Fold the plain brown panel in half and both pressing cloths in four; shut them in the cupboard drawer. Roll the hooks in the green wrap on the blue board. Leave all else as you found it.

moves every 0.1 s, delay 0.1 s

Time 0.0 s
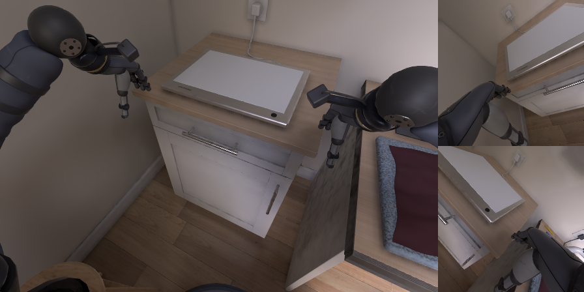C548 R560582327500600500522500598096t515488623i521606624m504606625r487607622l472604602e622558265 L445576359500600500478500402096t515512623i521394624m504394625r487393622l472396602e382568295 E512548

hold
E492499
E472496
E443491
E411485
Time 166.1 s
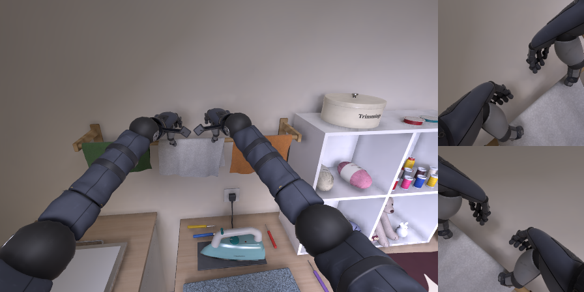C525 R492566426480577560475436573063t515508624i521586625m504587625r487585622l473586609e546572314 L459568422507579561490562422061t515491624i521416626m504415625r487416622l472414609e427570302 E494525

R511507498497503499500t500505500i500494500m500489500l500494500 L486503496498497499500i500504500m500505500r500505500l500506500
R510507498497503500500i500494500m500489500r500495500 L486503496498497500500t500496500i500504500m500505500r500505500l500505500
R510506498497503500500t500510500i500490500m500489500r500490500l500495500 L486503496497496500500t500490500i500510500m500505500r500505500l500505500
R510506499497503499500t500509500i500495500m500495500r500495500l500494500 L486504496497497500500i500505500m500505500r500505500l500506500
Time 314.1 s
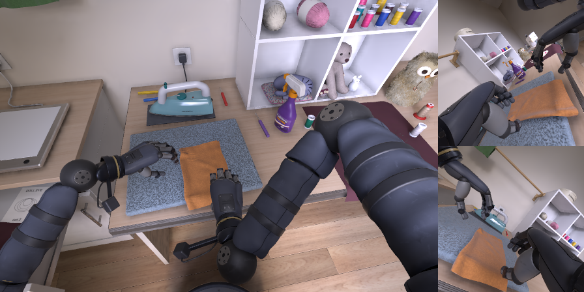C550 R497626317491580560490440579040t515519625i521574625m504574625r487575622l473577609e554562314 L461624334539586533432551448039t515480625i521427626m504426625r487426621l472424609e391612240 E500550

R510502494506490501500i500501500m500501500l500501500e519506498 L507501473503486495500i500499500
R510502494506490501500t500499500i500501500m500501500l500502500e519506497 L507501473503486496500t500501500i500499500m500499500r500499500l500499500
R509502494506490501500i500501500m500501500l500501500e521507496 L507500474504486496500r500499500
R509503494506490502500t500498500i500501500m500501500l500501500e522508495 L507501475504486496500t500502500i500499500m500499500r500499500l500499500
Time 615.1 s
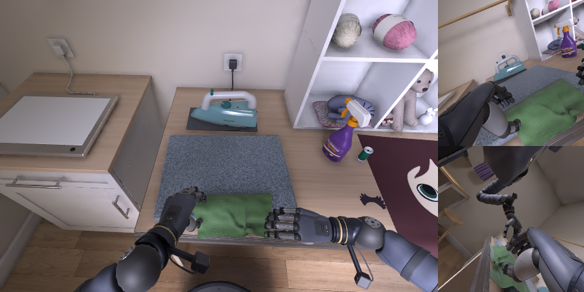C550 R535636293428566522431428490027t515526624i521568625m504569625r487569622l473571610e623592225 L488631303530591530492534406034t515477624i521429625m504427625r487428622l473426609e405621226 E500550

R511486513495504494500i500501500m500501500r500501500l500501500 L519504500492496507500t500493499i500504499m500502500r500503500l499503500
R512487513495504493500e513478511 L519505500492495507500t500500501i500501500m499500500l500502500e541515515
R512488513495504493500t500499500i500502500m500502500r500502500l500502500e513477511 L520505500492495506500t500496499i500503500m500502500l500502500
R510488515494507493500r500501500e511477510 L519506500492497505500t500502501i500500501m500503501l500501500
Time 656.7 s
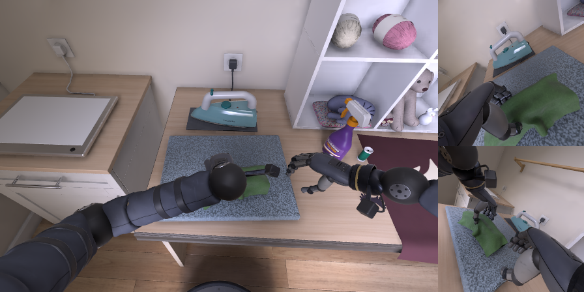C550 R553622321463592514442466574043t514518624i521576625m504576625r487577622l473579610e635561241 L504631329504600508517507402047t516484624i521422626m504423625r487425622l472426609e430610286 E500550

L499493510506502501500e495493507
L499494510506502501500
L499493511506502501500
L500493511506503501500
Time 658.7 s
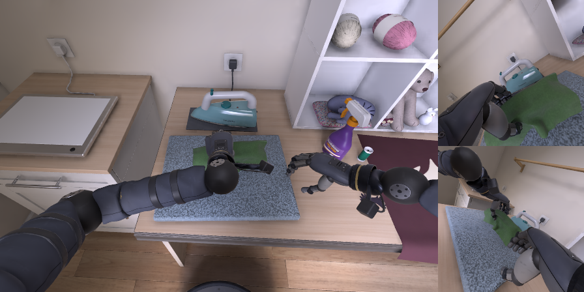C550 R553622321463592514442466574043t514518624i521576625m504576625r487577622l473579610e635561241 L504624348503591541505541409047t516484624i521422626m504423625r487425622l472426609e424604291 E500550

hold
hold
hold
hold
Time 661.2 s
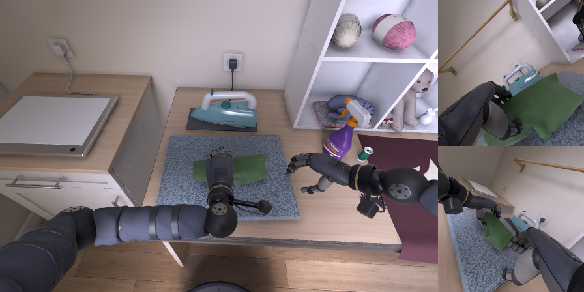C550 R553622321463592514442466574043t514518624i521576625m504576625r487577622l473579610e635561241 L504631338503580560503560420047t516484624i521422626m504423625r487425622l472426609e422609284 E500550

L500506492499500500500
L500506492
L500505492499500500500
L500503495
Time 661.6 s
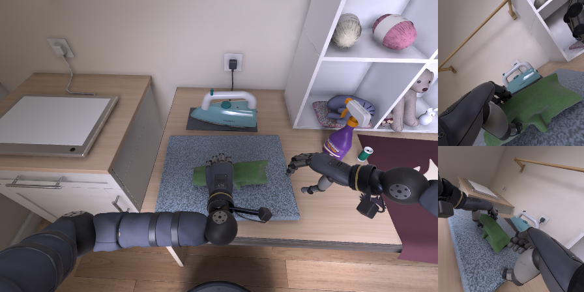C550 R553622321463592513442466574043t514518624i521576625m504576625r487577622l473579610e635561241 L504634335503581559503559419047t516484624i521422626m504423625r487425622l472426609e421611282 E500550

hold
hold
hold
L499501497
L499502494
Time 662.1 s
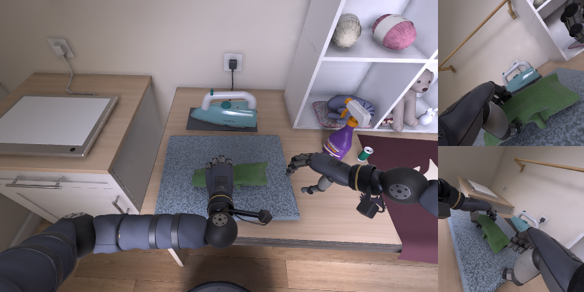C550 R553622321463592513442466574043t514518624i521576625m504576625r487577622l473579610e635561241 L504635334503581559503559419047t516484624i521422626m504423625r487425622l472426609e421611281 E500550

L500503493
L500503494
L500503494
L499503494
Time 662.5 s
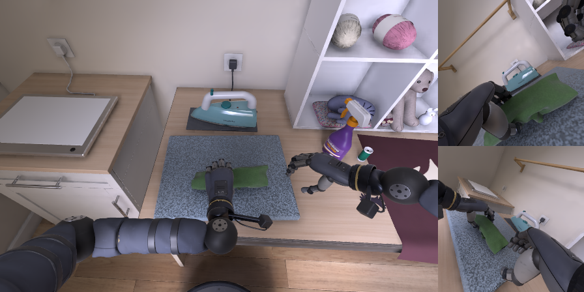C550 R553622321463592514442466574043t514518624i521576625m504576625r487577622l473579610e635561241 L503636331503581559503559419047t516484624i521422626m504423625r487425622l472426609e421612280 E500550

L499503494499500500500e499500500
L500502494497500500500
L500502495497500500500
L500502495497500500500
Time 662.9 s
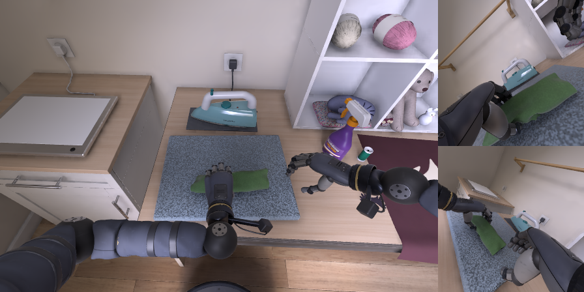C550 R553622321463592513442466574043t514518624i521576625m504576625r487577622l473579610e635561241 L503637329503582557503557418047t516484624i521422626m504423625r487425622l472426609e421613279 E500550

L500502494497500500500
L500502494497500500500
hold
hold
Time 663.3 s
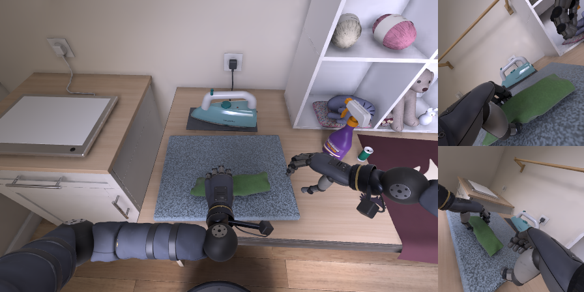C550 R553622321463592514442466574043t514518624i521576625m504576625r487577622l473579610e635561241 L503638326503585553503553415047t516484624i521422626m504423625r487425622l472426609e421613279 E500550

hold
R500501502503496501500 L500501501496500499500
R499503505506492502500 L499501501492500499500
R499504507508490502500 L499501502490500500500
R499504507508490502500 L500502502490500500500
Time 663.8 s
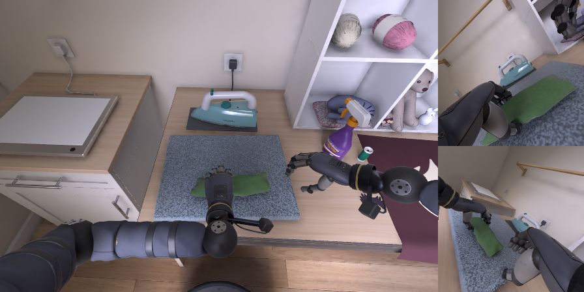C550 R553622322461591515439462569043t514518624i521576625m504576625r487577622l473579610e635563241 L503639326504587548503548412047t516484624i521422626m504423625r487425622l472426609e421613279 E500550

R500503507508491503500 L500502501490500500500
R500503507508491503500t501501500r500499500l500499500 L500501501490500499500e501496506
R499503507509490503500t501500500i500499500 L500501502490500499500t500487498
R499503507509490502500 L500502502490500500500
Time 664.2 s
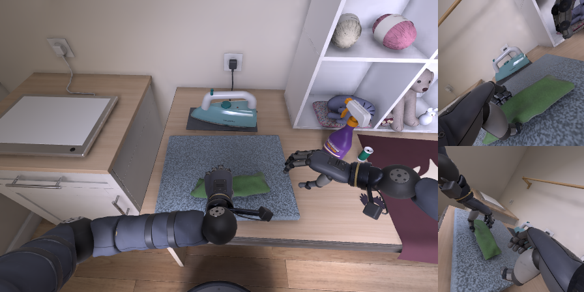C550 R553624325455587520432453555042t515518624i521576625m504576625r487577622l473578610e633572240 L503640326504594535503535406046t516484624i521422626m504423625r487425622l472426609e421612280 E500550

R499504506507491503500 L500502502491500500500
R498505506505492504500 L500501501493500500500
R497505506505493504500t500505500i500498500m501499500 L500501501494500500500
R496505506505493504500t499500500i500501500m501500500 L500502501494500500500
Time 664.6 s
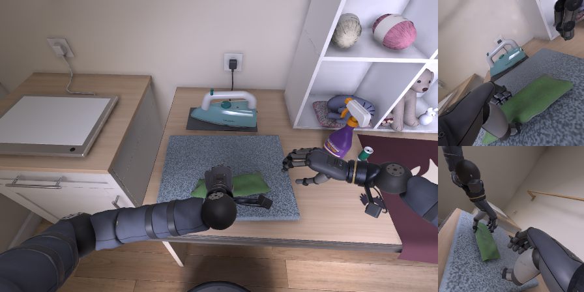C550 R552625328448583522428444540042t515518624i521575625m504576625r487576622l473578610e628583241 L503641327504597522503522403046t516484624i521422626m504423625r487425622l472426609e422611281 E500550

R497506506505493505500i499500500m500499500 L499502501493500499500
R497506506504493505500t500498500r500499500 L499502501493500499500
R497505506504493504500 L500502501494500500500
R497505506505493504500 L500501501494500500500m500503499
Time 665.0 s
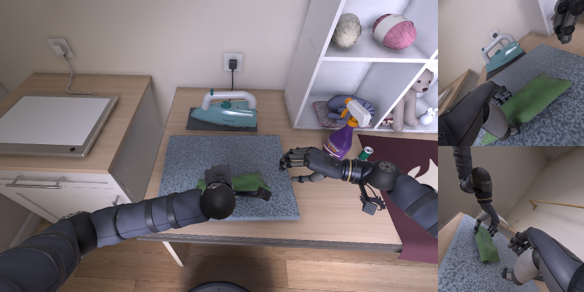C550 R550627331440577522428436528041t515519624i521575625m504575625r487576622l473578610e623592243 L503642327505599512504512401046t516484624i521422626m504423625r487425622l472426609e423611282 E500550

R497506506505493504500i501500500 L500501501494500500500
R497505506505493504500l500499500 L500502501494500500500
R497505506504493505500t500505500i500498500m500499500 L500502501494500500500
R497506506504493505500t500500501i500501500m501500500 L500502501494500500500
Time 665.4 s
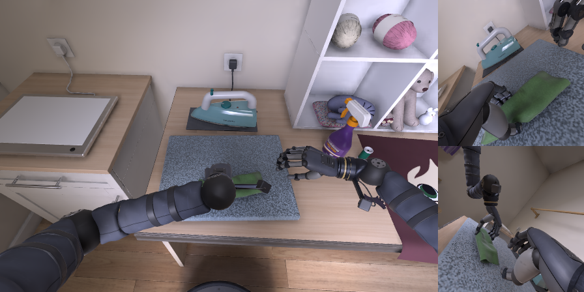C550 R549629333434572521430430516041t515519624i521575625m504575625r487575622l473578610e617598248 L503642327505600504504503400046t516484624i521423625m504424625r487425622l472426609e424611283 E500550

R496507507504492505500i500500501m501500500 L500501501496500500500
R496508507504492505500t500498500i500501500m500501500
R497509507503492506500i500499500m499500500
R497509507502492506500
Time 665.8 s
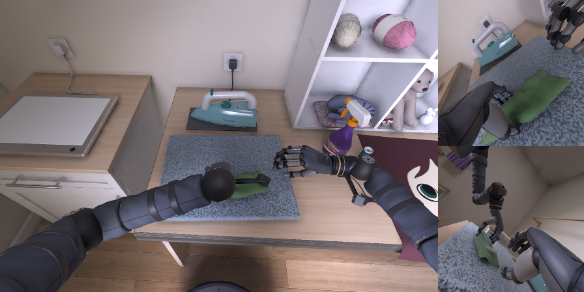C550 R547632336426565517435424504040t515519625i521575626m505575625r487575622l473577610e611603255 L503643327505600498503497400046t516484624i521423625m504424625r487425622l472426609e424610284 E500550

R496509507502492506500 Ll500501500
R496508506503493506500
R497505504
hold
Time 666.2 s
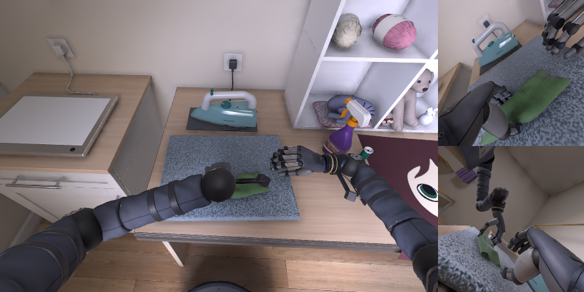C550 R545636338418557511442419494040t515519624i521574625m504575625r487575622l473577610e602607264 L503643327505600498504498400046t516484624i521423625m504424625r487425622l472427609e424610284 E500550

R500500500500499500500 L500500499
hold
R500500500
hold
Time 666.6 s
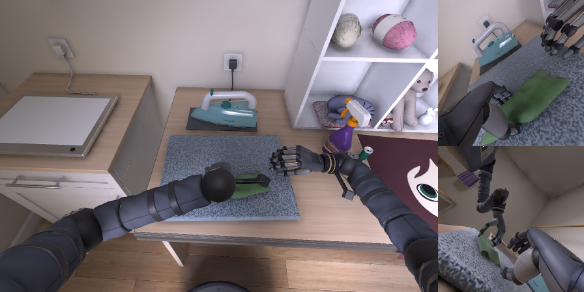C550 R545636339418556509443418492040t515519624i521574625m504574625r487575622l473577610e601607266 L503643327505600498504498400046t516484624i521423625m504424625r487425622l472427609e424610284 E500550

hold
hold
R501500499
hold
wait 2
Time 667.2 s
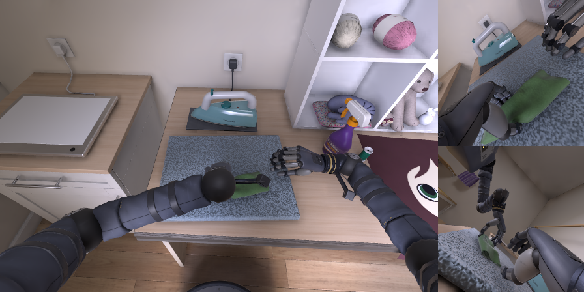C550 R545636339418556509443418492040t515519624i521574625m504574625r487575622l473577610e601607266 L503643327505600498504498400046t516484624i521423625m504424625r487425622l472427609e424610284 E500550

L500496499502500500500e497497502
L500493497503501500500
L500490497504501500500
L500490497504501500500
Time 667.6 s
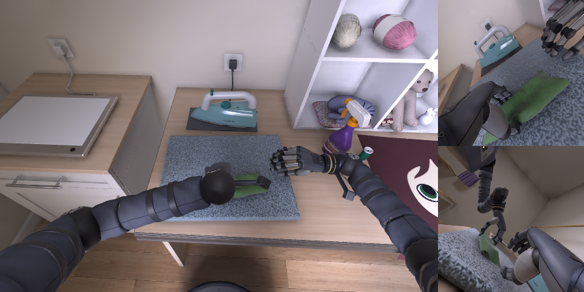C550 R545636339418556509443418492040t515519624i521574625m504574625r487575622l473577610e601607266 L503641326505600501503500400046t516484624i521423625m504424625r487425622l472427609e424610284 E500550

L500490497505501500500
L500491496504501500500
L500492492502501500500
L500494489501501500500
